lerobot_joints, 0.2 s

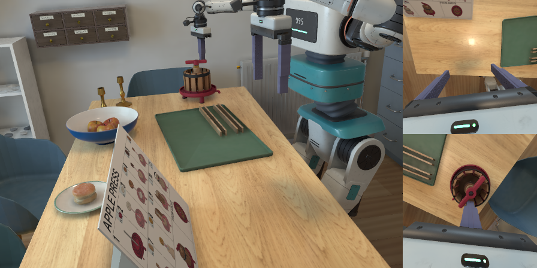R joints 58 100 -61 75 -85 89 -36, 291 -690 199, 0 -1 -100, 21 -98 1, 0. L joints 117 60 -90 101 108 -109 44, 419 319 356, 0 0 -100, 0 -100 0, 128. Torso joints 377. Base. Camera 863 1198 640, -25 -88 -40, -95 30 -6
{"right_j1.pos": 58.2, "right_j2.pos": 100.2, "right_j3.pos": -60.9, "right_j4.pos": 75.3, "right_j5.pos": -84.6, "right_j6.pos": 88.8, "right_j7.pos": -35.5, "right_grip.pos": 0, "left_j1.pos": 116.6, "left_j2.pos": 60.1, "left_j3.pos": -90.4, "left_j4.pos": 100.7, "left_j5.pos": 108.0, "left_j6.pos": -109.5, "left_j7.pos": 43.8, "left_grip.pos": 100, "t1.pos": 377.4, "forward.pos": 0.0, "left.pos": 0.0, "turn_left.pos": 0.0}

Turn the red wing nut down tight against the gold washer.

{"right_j1.pos": 61.8, "right_j2.pos": 100.6, "right_j3.pos": -63.5, "right_j4.pos": 83.4, "right_j5.pos": -84.9, "right_j6.pos": 89.2, "right_j7.pos": -40.9, "right_grip.pos": 0, "left_j1.pos": 116.5, "left_j2.pos": 60.0, "left_j3.pos": -90.4, "left_j4.pos": 100.6, "left_j5.pos": 107.9, "left_j6.pos": -109.4, "left_j7.pos": 43.8, "left_grip.pos": 100, "t1.pos": 377.4, "forward.pos": -0.1, "left.pos": 0.1, "turn_left.pos": 0.0}
